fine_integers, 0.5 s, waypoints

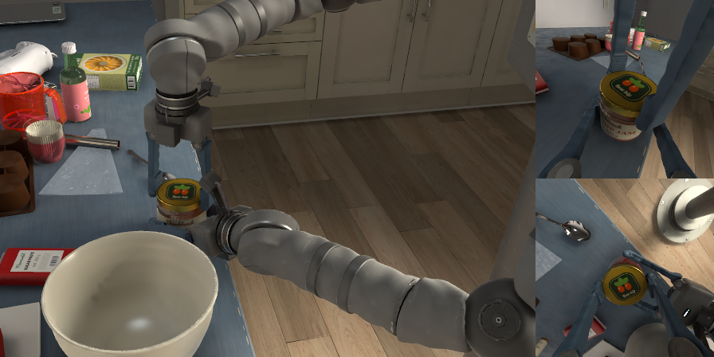R 651 -15 86, 0 0 -100, -93 36 0, 81. L 653 -19 29, 58 -71 -39, -77 -63 0, 83. Camera 550 833 694, -4 -83 -56, -100 2 5
65098,-1463,8596,-17809,25851,55,8058,65338,-1880,2937,20628,-9784,13692,8277

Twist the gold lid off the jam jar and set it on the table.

65130,-1533,8708,-23405,21015,52,7118,65339,-1870,2945,20635,-9785,13699,7299
